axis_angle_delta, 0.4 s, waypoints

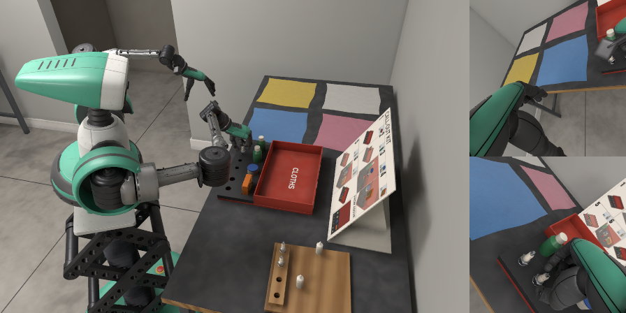R 525 115 58, 5 -3 -100, 98 -19 5, 15, tips 15 26 124, 15 68 126, 7 43 74, -10 39 64, -22 39 59. L 420 357 190, 0 0 -100, -100 1 0, 96, tips 15 12 123, 21 -106 124, 4 -106 125, -13 -107 122, -28 -104 102. Base. Camera 174 -1024 975, 21 75 -63, 95 -31 -5

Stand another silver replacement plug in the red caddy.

right position: -0.1 0.0 1.5; thumb: 0.0 0.0 0.0; index: 0.0 0.0 0.0; middle: 0.0 0.0 0.0; ring: 0.0 0.1 0.1; little: 0.1 0.0 -0.1
left position: 0.0 0.0 0.0
base: 0.0 0.0 0.0
